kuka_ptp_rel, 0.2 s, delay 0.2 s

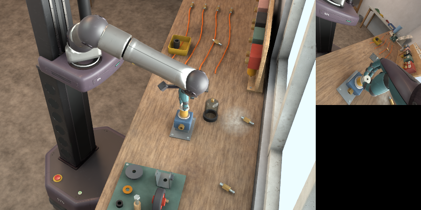R joints 35 53 50 74 -6 86 -118, 529 14 127, 0 0 -100, -60 80 -1, 18, tips 15 30 124, 24 60 124, 5 66 125, -10 40 63, -21 39 56. Torso joints 683. Base. Camera 1037 -911 1179, -39 58 -71, 82 57 1

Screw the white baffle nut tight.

PTP_REL {A1 3.14, A2 -7.16, A3 -1.63, A4 9.93, A5 7.49, A6 -16.65, A7 12.67}
GRIP(2.8)
SET_thumb({thumb_x -0.1, thumb_y -1.2, thumb_z 0.2})
SET_ring({ring_x 0.1, ring_y -0.1, ring_z -1.8})
SET_little({little_x -0.3, little_y 0.2, little_z -1.5})
